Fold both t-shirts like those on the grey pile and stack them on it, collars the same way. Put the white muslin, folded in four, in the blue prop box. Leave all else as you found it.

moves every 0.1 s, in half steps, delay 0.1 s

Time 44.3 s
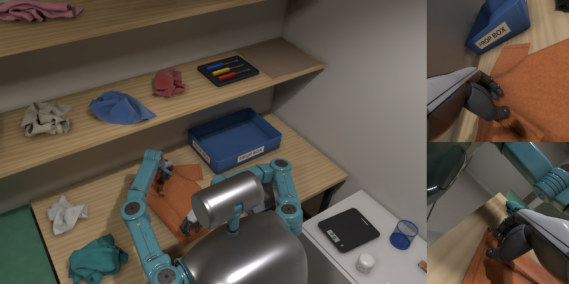C540 R491818487484598488419480445027t515526625i521568625m504568625e580783540 L457817558492599494466491406027t515474624i521432625m504432625e441772469

hold
hold
R501488503503504495500e493478503 L506488499502500497500
R502476508506510490500 L508476498503500495500
R505468510510512488500 L510468495506500494500
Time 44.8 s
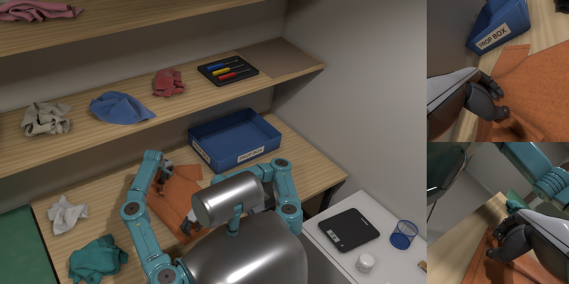C540 R491817487486598488418482446027t515526625i521568625m504568625e580782541 L457817558493600494466492406027t515474624i521432625m504432625e440772468

R508468514511512486500 L513470494504500493500
R510466518511514483500 L513470491505500492500
R512466522510516485500 L515470488505500492500
R514468526506520490500 L514470485
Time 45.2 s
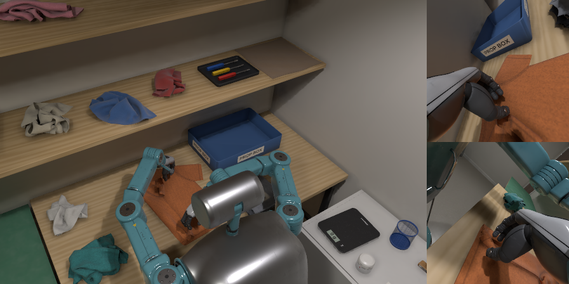C540 R493810491496600497412495454027t515526625i521568625m504568625e577773542 L460810557498600498466498406027t515474624i521432625m504432625e437770466

R520470532503522495500 L517472485501504498500
R527470536501524498500 L516474482501506498500
R530472538500526500500 L517474477500506500500
R534472543500526500500 L518472471500504500500
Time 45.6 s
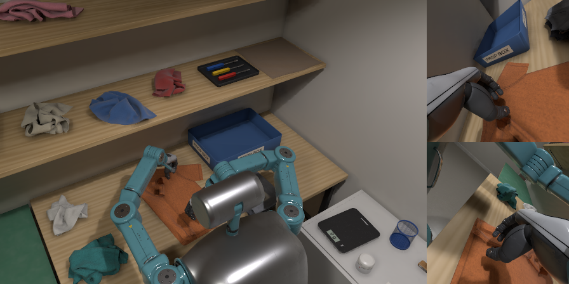C540 R498803497500600500405500468027t515526625i521568625m504568625e582767541 L464804554500600500464500407027t515474624i521432625m504432625e433769464

R539472546500526500500 L520474468500506500500
R544474550500526500500 L520476465498506499500e479486484
R547474553500526500500e567486481 L521478464498506499500e479484484
R548478554500526500500e566490478 L520480461
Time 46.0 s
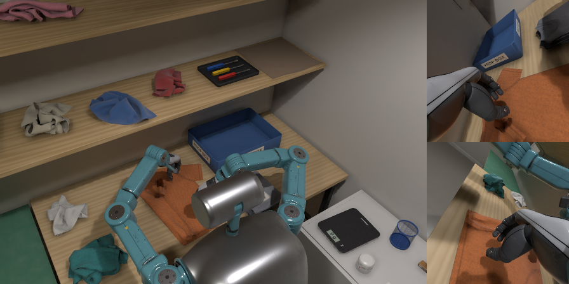C540 R506797507500600500401500488027t515526625i521568625m504568625e595765539 L468798547500600500460500408027t515474624i521432625m504432625e429767461

R550478556501526498500e564496477 L520482458500506500500
R552482557501524498500e564500474 L518484457500506500500
R552484557500522500500e562498470 L516488456498504499500
R552488557500522500500 L515492458498504499500
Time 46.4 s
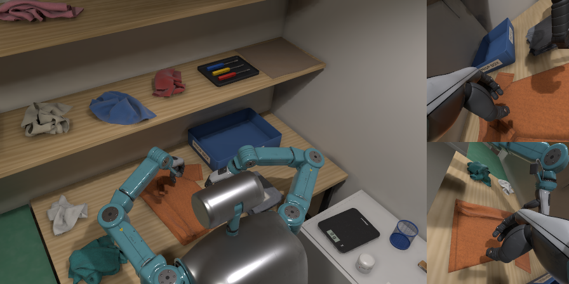C540 R516793519500600500400500506027t515526625i521568625m504568625e609763534 L472794538500600501457501410027t515474624i521432625m504432625e425764457

R551490554499520497500 L514492459498504499500
R547492549499518497500 L513494461500504500500
R541494543500516500500 L513496465500504500500
R525496528 L507498478
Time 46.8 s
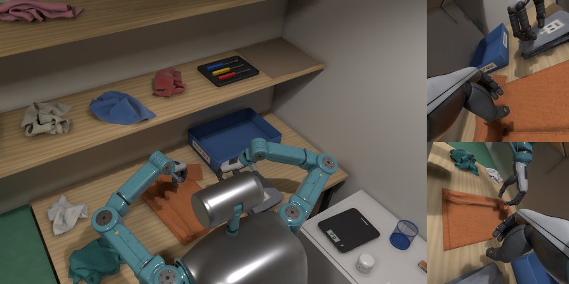C540 R527790531500600500402500521027t515526625i521568625m504568625e620764528 L475793529500600501455501411027t515474624i521432625m504432625e421764453

hold
L500502500
hold
hold
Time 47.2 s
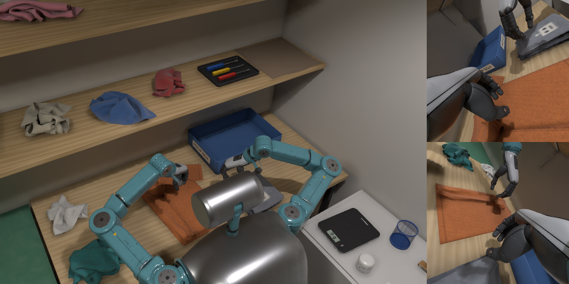C540 R530790534500600500403500525027t515526625i521568625m504568625e622765526 L476792526500600501454501411027t515474624i521432625m504432625e419764452

hold
R484500514500504500500 L512500496500504500500
R470500528500506500500 L527500491500506500500
R460502536500506500500 L536502488500508500500
